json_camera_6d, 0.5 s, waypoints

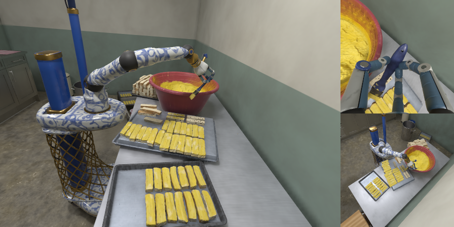R 251 -223 1080, 63 47 62, 34 55 -76, 16, tips 0 -26 147, 7 8 142, -7 9 142. Base. Camera 1489, 7 -88 -47
{"arm": {"position": [0.251, -0.223, 1.080], "rotation": [0.699, -0.691, -0.183, 0.343, 0.550, -0.762], "gripper": 0.016, "thumb": [0.000, -0.026, 0.147], "index": [0.007, 0.008, 0.142], "middle": [-0.007, 0.009, 0.142]}, "base": [0.000, 0.000, 0.000]}

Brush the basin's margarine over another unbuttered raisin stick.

{"arm": {"position": [0.242, -0.157, 1.091], "rotation": [0.668, -0.672, -0.320, 0.165, 0.553, -0.817], "gripper": 0.001, "thumb": [0.000, 0.010, 0.125], "index": [0.007, -0.013, 0.135], "middle": [-0.007, -0.013, 0.135]}, "base": [0.000, 0.000, 0.000]}
